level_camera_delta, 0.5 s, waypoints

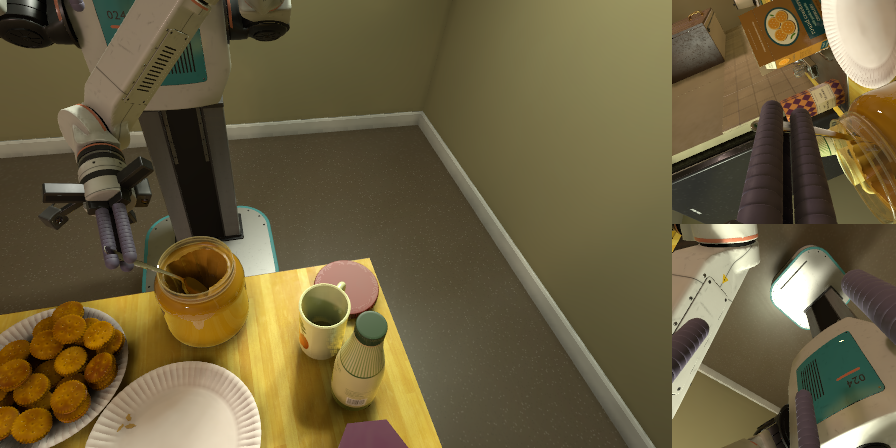R -382 237 651, 0 100 0, -97 0 -25, 116. L -248 459 337, 42 20 -88, 2 97 23, 9. Camera 649, 6 73 68, 100 -8 0

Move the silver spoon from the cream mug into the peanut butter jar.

R500500500500500500500 L500499500500500500533
